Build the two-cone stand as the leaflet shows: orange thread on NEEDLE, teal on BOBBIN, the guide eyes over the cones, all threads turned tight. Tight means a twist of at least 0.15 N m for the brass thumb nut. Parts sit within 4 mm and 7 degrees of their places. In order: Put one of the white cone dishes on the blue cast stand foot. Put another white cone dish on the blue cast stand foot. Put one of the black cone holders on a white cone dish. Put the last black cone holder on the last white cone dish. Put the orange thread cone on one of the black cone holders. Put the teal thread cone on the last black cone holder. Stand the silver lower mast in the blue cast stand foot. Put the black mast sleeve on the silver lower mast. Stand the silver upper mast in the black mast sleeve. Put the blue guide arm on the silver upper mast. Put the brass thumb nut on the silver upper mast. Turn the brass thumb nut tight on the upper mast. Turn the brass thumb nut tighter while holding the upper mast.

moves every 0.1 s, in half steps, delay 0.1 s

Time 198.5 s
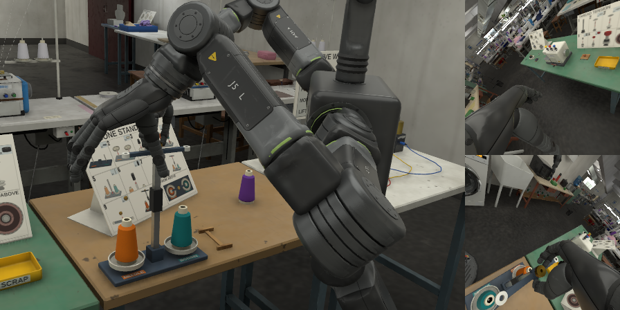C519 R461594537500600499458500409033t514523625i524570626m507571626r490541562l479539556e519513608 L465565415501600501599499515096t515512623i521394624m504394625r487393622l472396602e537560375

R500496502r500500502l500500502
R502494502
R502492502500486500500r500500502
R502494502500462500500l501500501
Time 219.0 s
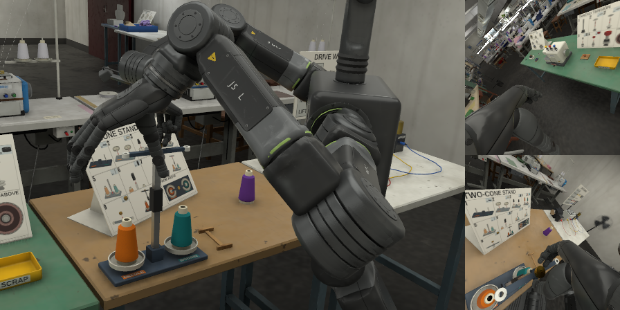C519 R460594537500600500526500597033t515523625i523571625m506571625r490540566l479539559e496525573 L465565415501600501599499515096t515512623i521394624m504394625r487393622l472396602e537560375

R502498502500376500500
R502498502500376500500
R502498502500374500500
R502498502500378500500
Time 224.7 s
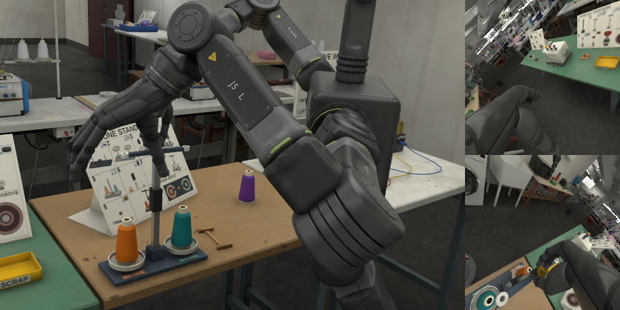C519 R460594537500600500458500409018t515530625i524562625m506563626r490543556l478542550e520513608 L465565415501600501599499515096t515512623i521394624m504394625r487393622l472396602e537560375

Rt500499500i500502500m500502500
Rt500498500i500503500m500502500
Rt500494500i500505500m500505500r500499501l500499501
Rt500494500i500506500m500506500r500500503l501497503
Rm500504500r500499504l500499504
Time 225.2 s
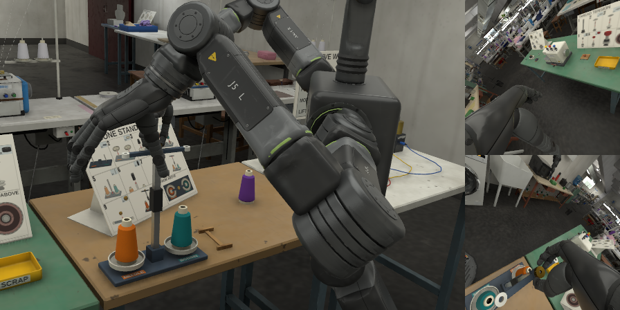C519 R460594537500600500458500409027t515525625i524567625m506568626r490543557l478541551e520513608 L465565415501600501599499515096t515512623i521394624m504394625r487393622l472396602e537560375

Ri500503500l500499503
Rr500498506l500499505
hold
Rr500499504l501500504
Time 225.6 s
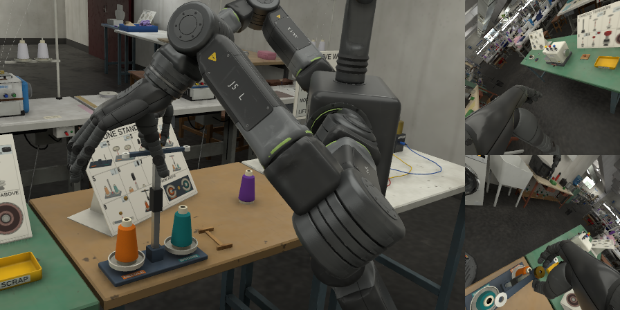C519 R460594537500600500458500409033t515522625i524571625m506571626r490541563l478539556e520513608 L465565415501600501599499515096t515512623i521394624m504394625r487393622l472396602e537560375

Rr500500502l501500502
R500498502500496500500
R500498502500474500500
R500498502500448500500
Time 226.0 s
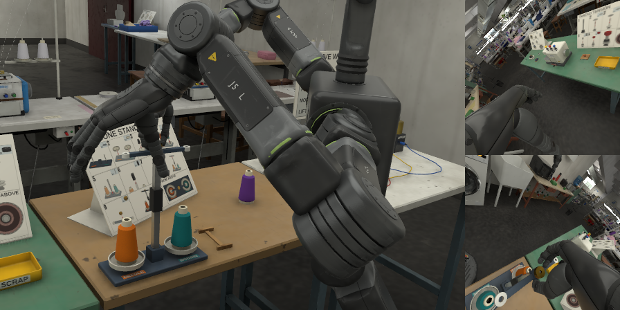C519 R460594537500600500459500409033t515522625i524571625m506571626r490541566l479539559e519513608 L465565415501600501599499515096t515512623i521394624m504394625r487393622l472396602e537560375

R500500502500414500500
R501500504500392498500
R500500502500378498500
R500500500500372498500
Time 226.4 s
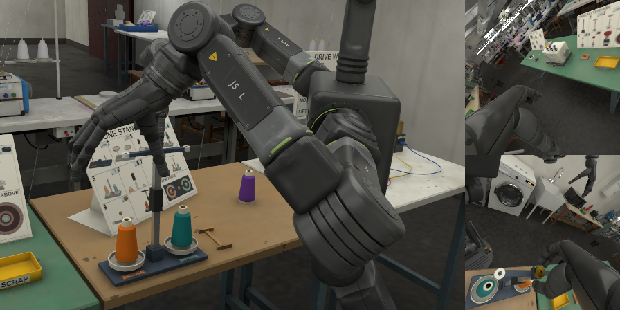C519 R460594537500600500514500401033t515522625i524571625m506571626r490541566l479539559e511526611 L465565415501600500599499515096t515512623i521394624m504394625r487393622l472396602e537560375

R502498498500370500500
R502498500500372500500
R504498501502372500500e446522395
R502500502502372500500
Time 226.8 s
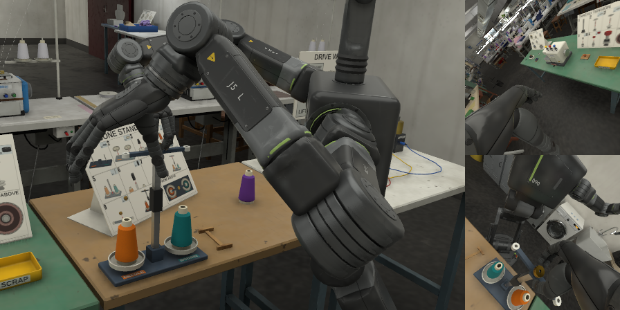C519 R460594537500600499583500444033t515522625i524571625m506571626r490541566l479539559e498537598 L465565415501600501599499515096t515512623i521394624m504394625r487393622l472396602e537560375

R502498502502374500500
R502498502502372500500e481494416
R504498501502374502500e497466426
R504498499502372502500e508448434
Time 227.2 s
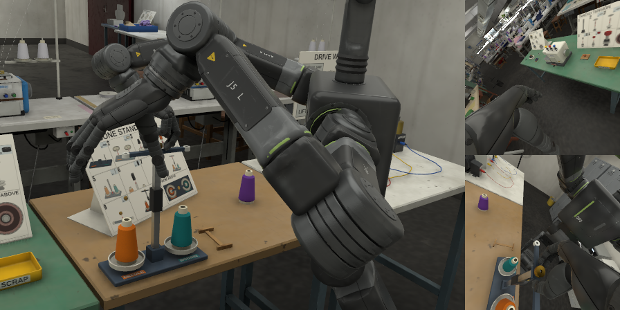C519 R460594537501600499597499523033t515522625i524571625m506571626r490541566l479539559e492539581 L465565415501600501599499515096t515512623i521394624m504394625r487393622l472396602e537560375

R502498502502372502500e519438449
R502496502502372502500
R503498504502372502500
R502498502502374502500e521462519
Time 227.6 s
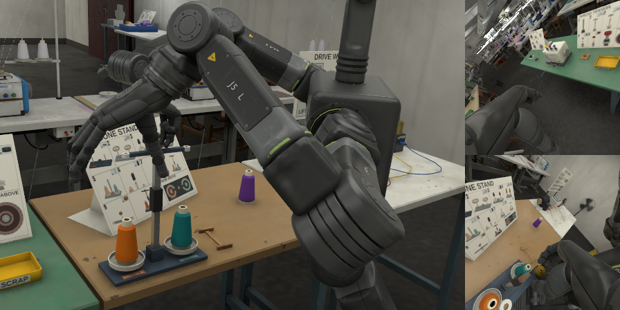C519 R460594537500600500549500587033t515522625i524571625m506571626r490541566l479539559e494529572 L465565415501600501599499515096t515512623i521394624m504394625r487393622l472396602e537560375

R502498502500374500500
R502496502500374500500
R502498502500376500500
R502498502500374500500
